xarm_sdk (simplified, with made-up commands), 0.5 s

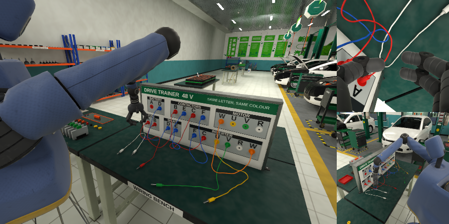R 621 305 165, 12 11 -99, -95 30 -8, 25, tips 0 -25 158, 15 23 160, -15 22 160. Base. Camera 221 -688 642, 53 78 -34, 83 -56 1
arm.set_servo_cartesian([621.5, 304.5, 164.8, -175.1, 7.8, -106.9])
arm.set_gripper_position(137)
arm.move_thumb(0.0, -24.5, 158.3)
arm.move_index(15.2, 22.7, 160.0)
arm.move_middle(-15.2, 22.5, 160.1)
base.move(0.0, 0.0, 0.0)

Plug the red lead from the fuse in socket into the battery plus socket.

arm.set_servo_cartesian([568.8, 213.2, 164.0, -177.3, 8.7, -56.1])
arm.move_thumb(0.0, -24.6, 158.6)
arm.move_index(15.2, 22.8, 160.0)
arm.move_middle(-15.2, 22.4, 160.2)
base.move(0.1, 0.0, 0.0)
